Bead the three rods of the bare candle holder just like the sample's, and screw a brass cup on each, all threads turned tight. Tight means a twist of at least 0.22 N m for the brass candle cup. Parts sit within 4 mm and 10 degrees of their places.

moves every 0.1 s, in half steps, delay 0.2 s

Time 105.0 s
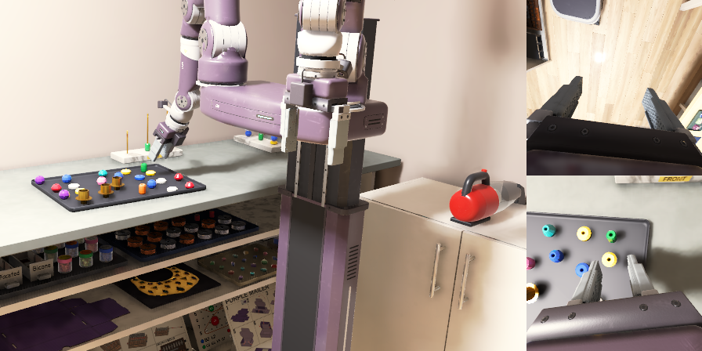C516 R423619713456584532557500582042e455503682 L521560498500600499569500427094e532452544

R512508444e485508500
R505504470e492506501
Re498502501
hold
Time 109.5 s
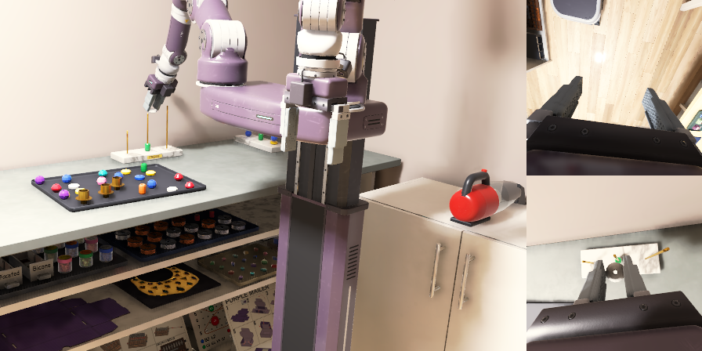C516 R406589775461584538569500572029e447488711 L521559498500600499569500427094e532452544

hold
hold
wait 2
R500496496
hold
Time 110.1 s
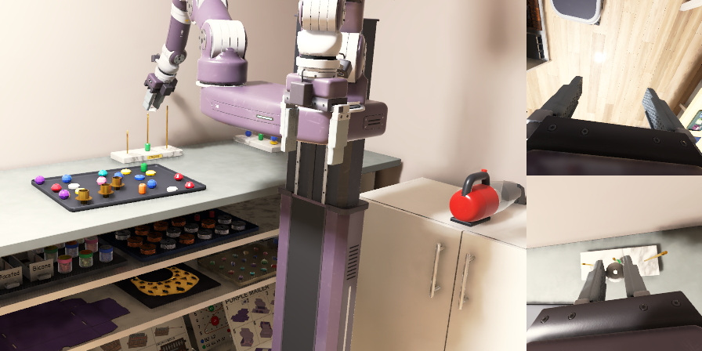C516 R406588775460584538569500572029e447488711 L521559498500600499569499427094e532452544

hold
hold
R487500511
R477504524
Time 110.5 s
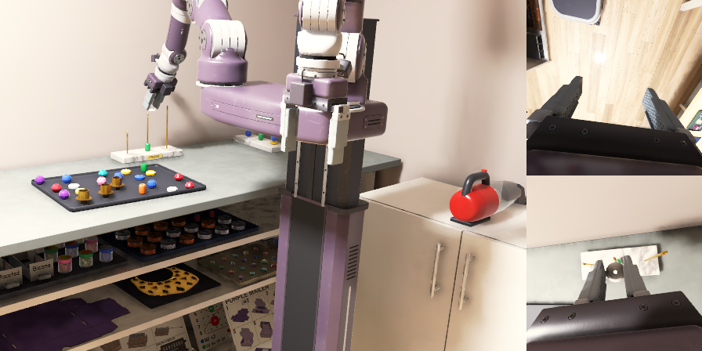C516 R406588775460584538569500572029e447488711 L521560498500600499569499427094e532452544

R480510521
R485514512
R493518505
R500522500
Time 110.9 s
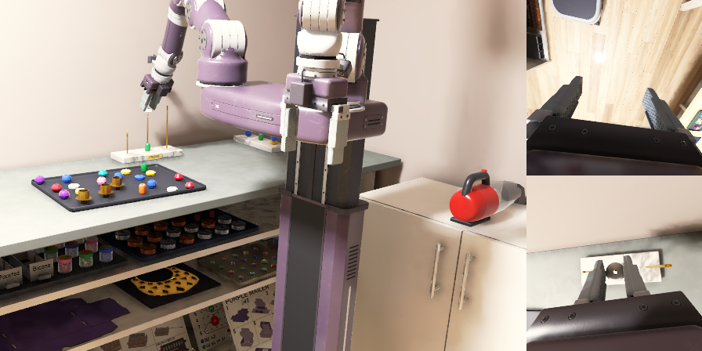C516 R402591779461584537569500572029e445493713 L521559498500600499569499427094e532452544

R501548497
R498572501
R500584500
R502584499
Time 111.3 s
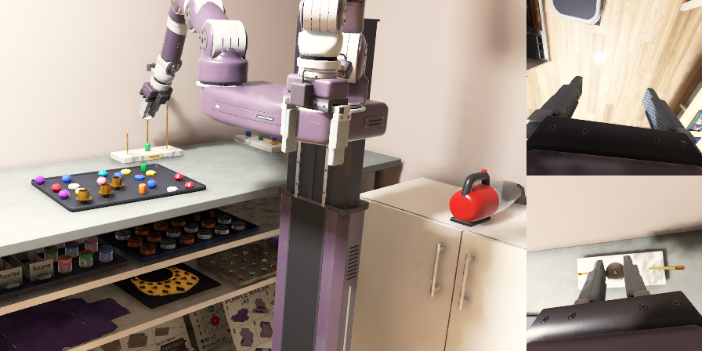C516 R402601779460584538569500572029e444502715 L521560498500600499569500427094e532452544

R502568499
R501548497
R501524497
hold
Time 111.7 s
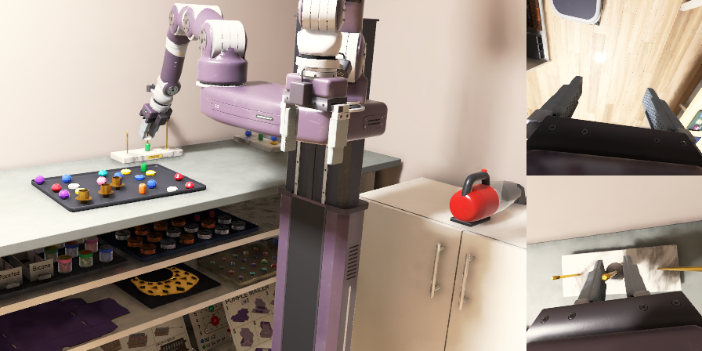C516 R402617779460584538569500572029e443515717 L521559498500600499569500427094e532452544

hold
R501500497499500498500
hold
hold
